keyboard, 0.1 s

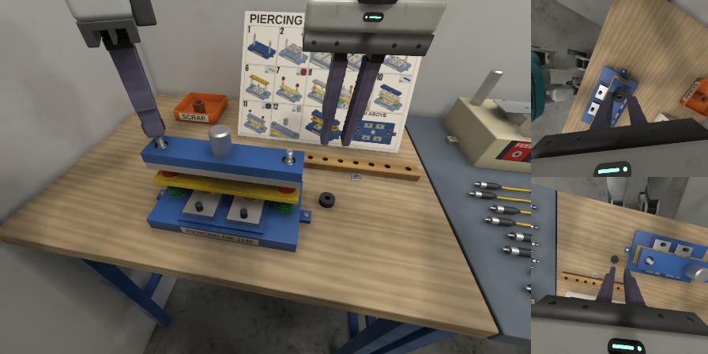R 107 196 289, 0 100 0, -99 0 12, 20. L -171 181 302, 0 100 0, -42 0 91, 29. Base. Head -3 45. Camera 365, 0 70 71, 100 0 0

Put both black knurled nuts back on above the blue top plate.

R> d2 f13 w1 e3 z26 L> x9
